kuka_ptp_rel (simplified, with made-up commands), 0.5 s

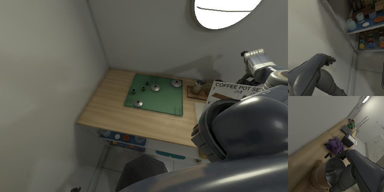R joints 81 88 -110 28 70 -67 78, 256 -840 951, 1 0 -100, -51 -86 -1, 78, tips 4 -2 124, 27 90 125, 7 91 126, -10 43 56, -22 42 51. L joints -35 -54 21 76 14 9 19, 140 363 601, 0 0 -100, -100 -10 0, 96, tips 15 12 123, 21 -106 124, 4 -106 125, -13 -107 122, -28 -104 102. Torso joints 604. Base. Camera 99 -30 1458, 55 -25 -80, -41 -91 0

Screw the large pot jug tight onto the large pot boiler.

R: PTP_REL {A1 0.24, A2 0.60, A3 0.27, A4 0.70, A5 -0.07, A6 -0.60, A7 0.09}
R: GRIP(63.1)
R: SET_thumb({thumb_x -6.6, thumb_y -0.4, thumb_z -0.6})
L: PTP_REL {A1 -0.19, A2 0.09, A3 0.03, A4 -0.28, A5 0.06, A6 0.15, A7 0.10}
